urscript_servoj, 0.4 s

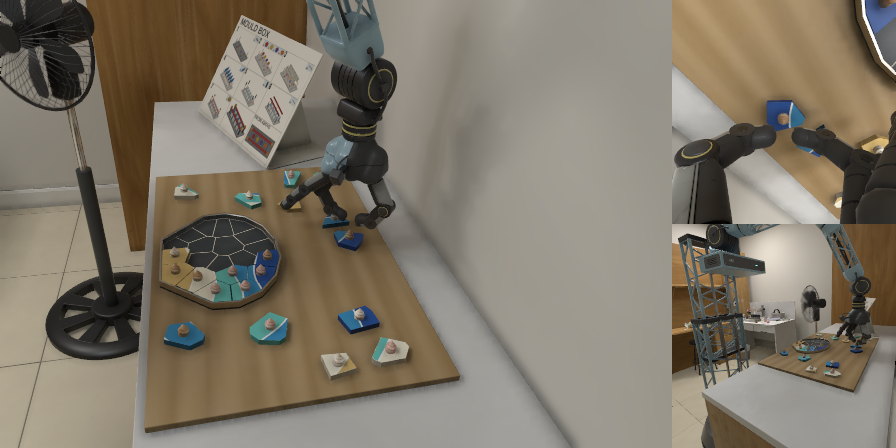R joints -9 77 6 77 -11 26 -115, 782 161 61, 0 1 -100, -71 71 0, 17, tips 0 -21 158, 30 125 157, 0 19 160, -30 125 157. Torso joints 873. Base. Camera 441 -645 615, 30 78 -54, 94 -32 6
servoj([-0.1540, 1.3485, 0.0970, 1.3386, -0.1981, 0.4604, -2.0005])
rq_move(227)
set_thumb([0.000, -0.021, 0.158])
set_index([0.030, 0.125, 0.157])
set_middle([0.000, 0.019, 0.160])
set_ring([-0.030, 0.125, 0.157])
set_torso([0.873])
set_base([0.000, 0.000, 0.0000])

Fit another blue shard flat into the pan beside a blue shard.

servoj([-0.1545, 1.3921, 0.0969, 1.3039, -0.2039, 0.4511, -1.9985])
rq_move(234)
set_thumb([0.000, -0.018, 0.158])
set_index([0.030, 0.124, 0.157])
set_middle([0.000, 0.016, 0.160])
set_ring([-0.030, 0.124, 0.157])
set_base([0.000, 0.000, 0.0001])
